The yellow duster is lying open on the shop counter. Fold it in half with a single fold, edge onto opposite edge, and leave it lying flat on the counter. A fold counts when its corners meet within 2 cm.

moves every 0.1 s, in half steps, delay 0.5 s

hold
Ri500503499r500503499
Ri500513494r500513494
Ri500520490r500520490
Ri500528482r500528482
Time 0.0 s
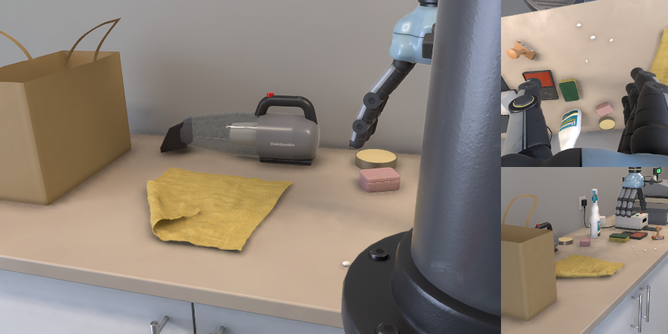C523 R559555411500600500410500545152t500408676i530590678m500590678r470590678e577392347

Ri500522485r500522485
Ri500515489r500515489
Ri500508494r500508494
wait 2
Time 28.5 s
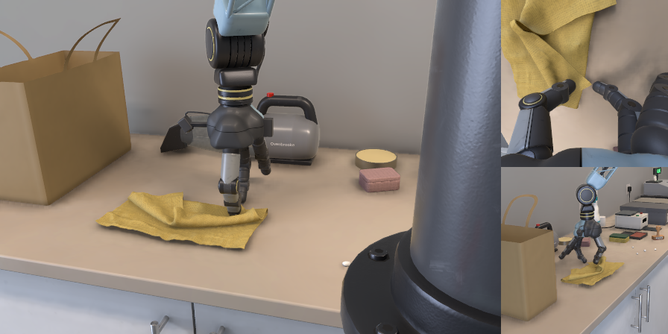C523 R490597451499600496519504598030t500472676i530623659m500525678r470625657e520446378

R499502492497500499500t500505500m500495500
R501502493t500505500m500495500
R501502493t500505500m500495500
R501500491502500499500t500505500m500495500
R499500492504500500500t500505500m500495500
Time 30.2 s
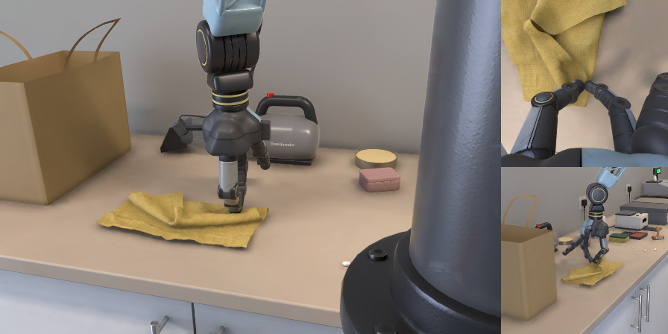C523 R490595447501600507519493598000t500489676i530623659m500509680r470625657e515439371

Rt500501500i500498501m500499499r500494505
Ri500504496r500499501
Ri500507494r500503497
Rt500502499i500509492m500497498r500506495
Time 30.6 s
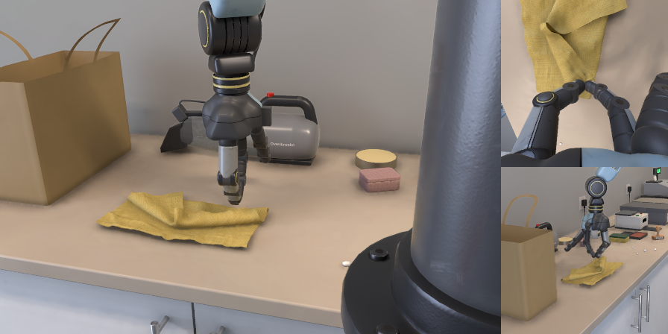C523 R490589444500600501519499598000t500490677i530621660m500508680r470624658e518435371

Rt500501499r500506495
Rt500502499i500507494m500496498
Rt500502499m500495498
Rt500503499i500505496m500494498r500500499
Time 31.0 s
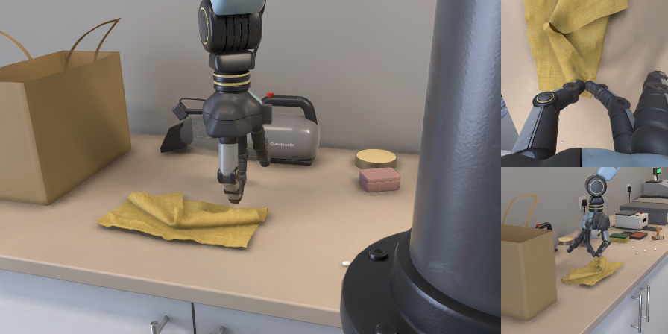C523 R490589444500600500519500598000t500490677i530614666m500510680r470617664e519435371

Rr500499501
Ri500502498m500495498r500499501
Rt500502499r500497502
Rm500496498r500499501
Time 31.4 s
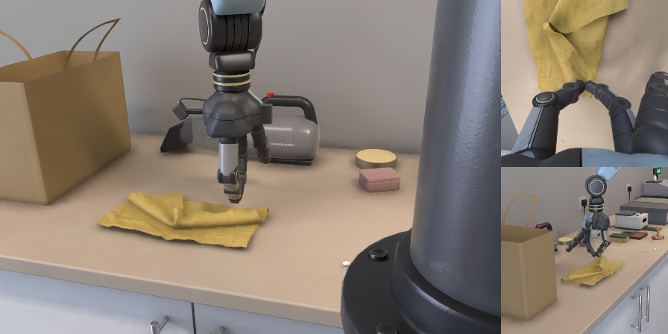C523 R490589444500600500519500598000t500490676i530618663m500510679r470623659e519435371

Ri500499501
Ri500498501r500499500
Ri500497502m500495498r500499500
Rr500499500
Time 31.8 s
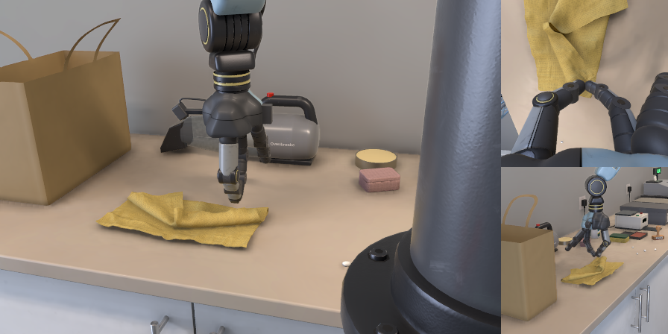C523 R490589444500600500519500598000t500490676i530622660m500509679r470623659e519435371

Rt500502499i500498502r500498502
Ri500498502
Rr500497503
Ri500498502r500497502
Ri500498501
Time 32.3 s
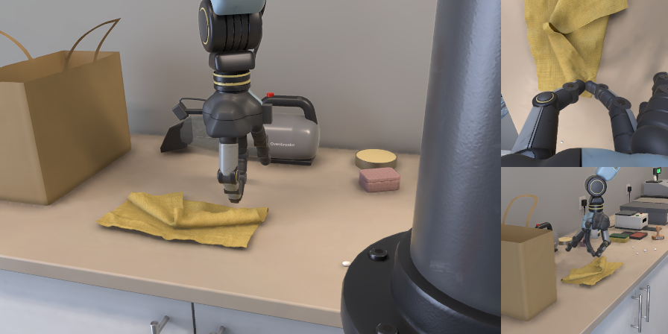C523 R490589444500600500519500598000t500490676i530619661m500510679r470620661e519435371

Rr500498501
Ri500500499
Ri500499500
Ri500500501
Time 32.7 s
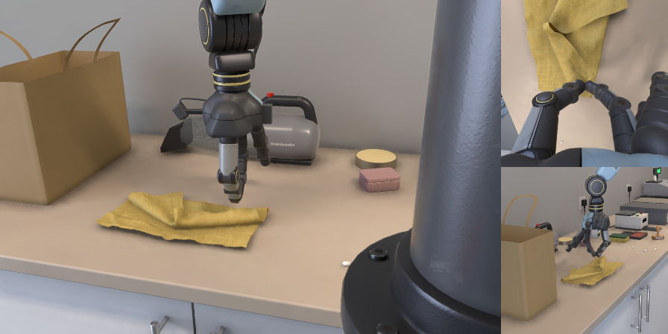C523 R490589444500600500519500598000t500490676i530617663m500510679r470617663e519435371

Ri500499501
hold
Ri500499500
hold
hold
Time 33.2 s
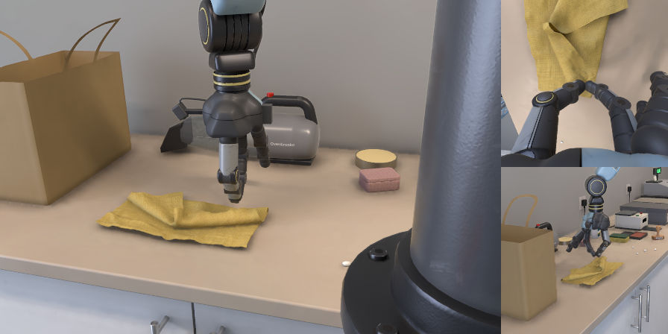C523 R490589444500600500519500598000t500490676i530615664m500510679r470615664e519435371

Rt500501499m500496498
hold
Rt500501498i500500501r500500501
Rt500502498i500498501m500495497r500498501
R504508509502504499500t500499499i500499500m500499498r500499500
R507522521506510498500t500489500i500504496m500510500r500504496
R507530521506510500500t500481500i500510492m500519500r500510492
R503528512504506500500t500481501i500510492m500519501r500510492
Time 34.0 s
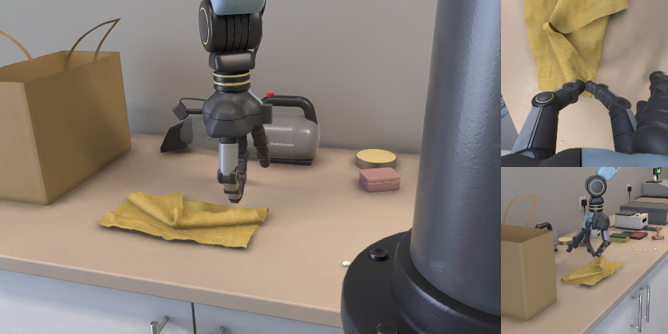C523 R490589444500600500519500598000t500489676i530615664m500509679r470615664e519435371

R503524503502504499500i500506496r500506496
R500522500502502499500i500503498r500503498
R499516498t500498500m500501500
hold
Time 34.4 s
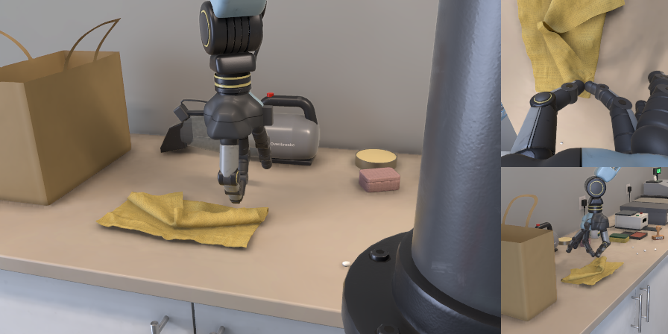C523 R490590445501600501521499598000t500489675i530613665m500509678r470613665e518437371

R502500499i500501499
hold
Rt500501500m500499499
hold
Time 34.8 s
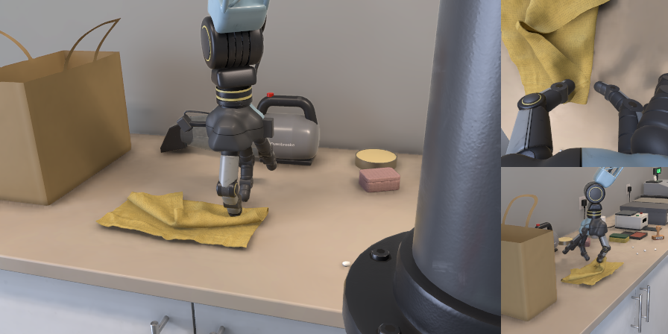C523 R491596448501600504526496597036t500470676i530625657m500529679r470625657e516440373

Rt500502500m500497499
R501500497t500505500m500494500
R500500494t500509500m500491500
R499500492t500501500i500501499m500499500
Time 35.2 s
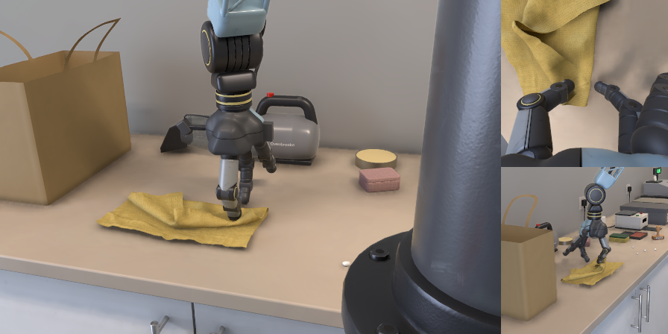C523 R491597448501600504526496597036t500470676i530623659m500529679r470625657e516441373

R499500492t500506499i500499500m500493498r500498502
R500500494t500501500i500502498m500499500r500500499
R500500494502500499500t500504500m500496500
R498500494t500501500m500500501r500501499
R498500494504500498500t500506498i500501499m500491497r500501499
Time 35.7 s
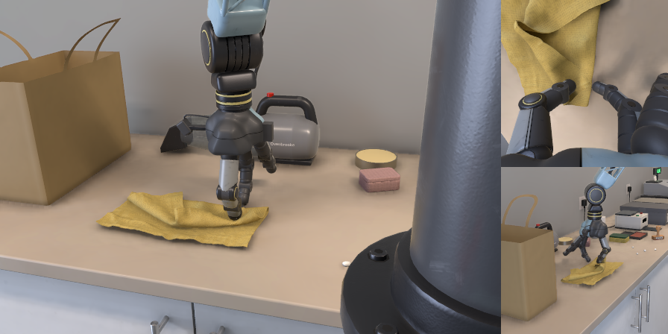C523 R491597447501600504526496597026t500473676i530623658m500523678r470625657e516441373

Rt500511496i500497503m500483493r500498502
Rt500513495i500493506m500480491r500493505
Rt500511496i500492506m500486494r500492506
Rt500507498i500491506m500493498r500492506
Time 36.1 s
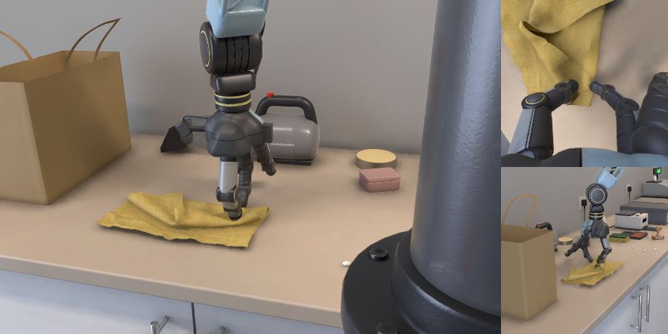C523 R490597446501600504526496597019t500477675i530620661m500519677r470623659e515440372

Rt500503500i500493505m500498501r500497502
Rt500501501i500492505m500501502r500499500
Rt500494503i500513490m500512505r500517486
R499498498i500512491r500520484
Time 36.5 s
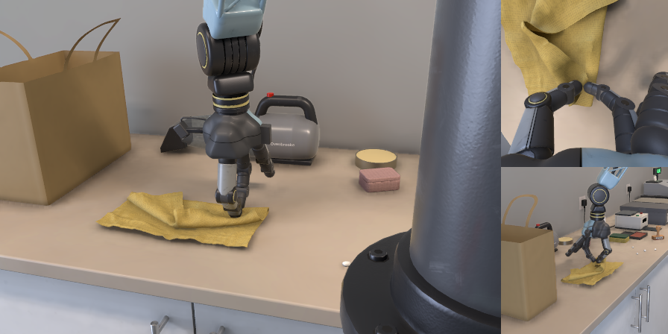C523 R490597445502600506526494596000t500486673i530619662m500506672r470618663e514440371

hold
Rt500496501i500507494
Rt500497501r500504496
hold
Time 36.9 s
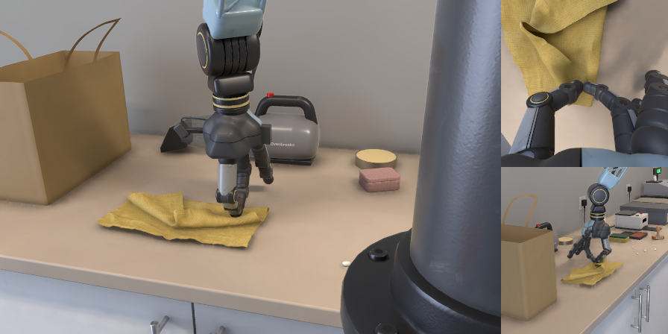C523 R490597445502600506526494596000t500486673i530609669m500506674r470607671e514440371

R500498500t500499500m500499500r500501499
R500488500500498500500t500504500m500496500
R499476503498492501500t500505500m500495500
R497472508494480500500m500495500
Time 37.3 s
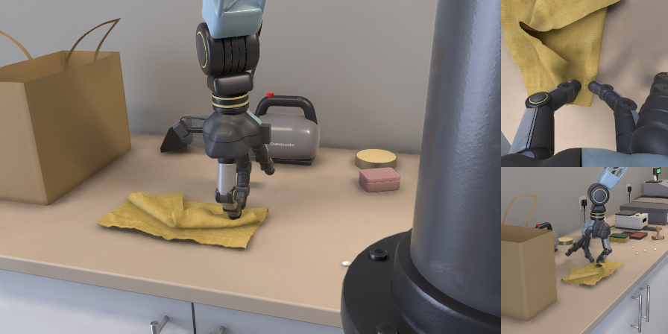C523 R490597445502600506526494596012t500482675i530621661m500517678r470623659e514439371

R495480513490466502500t500505500m500495500
R489492515487458501500t500505500m500495500
R488496518488456503500t500505500m500495500
R488496514492470501500t500502500m500499500
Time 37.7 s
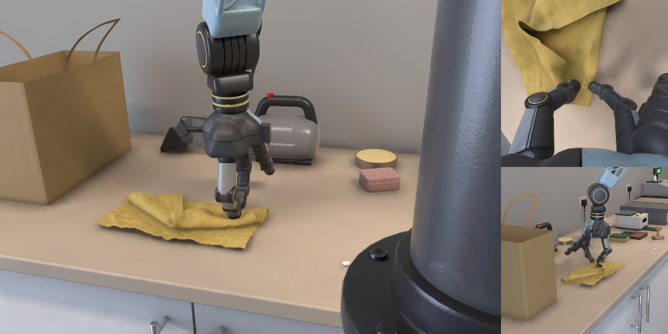C523 R490596445502600506525494597013t500481676i530624657m500517678r470622659e514439370

R496498506496486502500t500505498i500499501m500492497r500501499
Rt500510495i500496504m500484492r500497502
Rt500513494i500491508m500480490r500492506
Rt500507497i500491507m500490495r500489509
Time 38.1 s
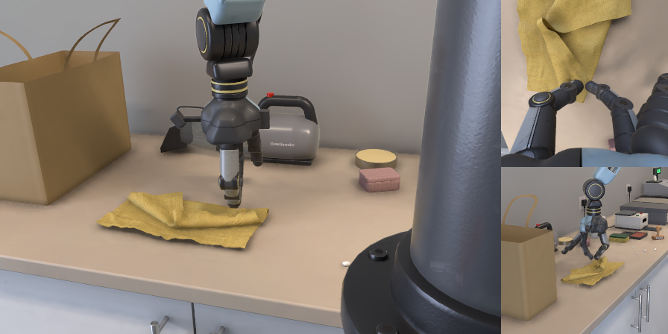C523 R489592447501600500505500600001t500487676i530624657m500511678r470623659e519439374

R500502500t500501499i500492506m500497499r500492506
R500508500i500493505r500499500
R498516501497500499500i500495504m500497499r500503497
R497520499i500497502r500505496
